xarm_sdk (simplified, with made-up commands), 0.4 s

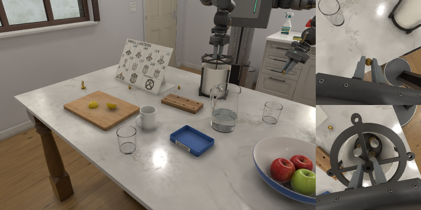R 573 -45 234, -1 0 -100, -81 58 1, 26. L 527 324 186, 30 -38 -88, -78 -62 0, 16. Base. Camera 1889 206 622, -79 -38 -48, -44 90 0
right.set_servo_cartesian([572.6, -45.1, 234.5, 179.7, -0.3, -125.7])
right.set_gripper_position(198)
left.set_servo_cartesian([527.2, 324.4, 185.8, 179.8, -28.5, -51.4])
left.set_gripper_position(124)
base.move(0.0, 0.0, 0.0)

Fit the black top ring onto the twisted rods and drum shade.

right.set_servo_cartesian([571.6, -45.3, 225.7, 179.7, -0.2, -125.7])
right.set_gripper_position(0)
left.set_servo_cartesian([526.6, 324.2, 186.3, 179.8, -28.5, -51.4])
left.set_gripper_position(0)
base.move(0.1, 0.0, 0.0)
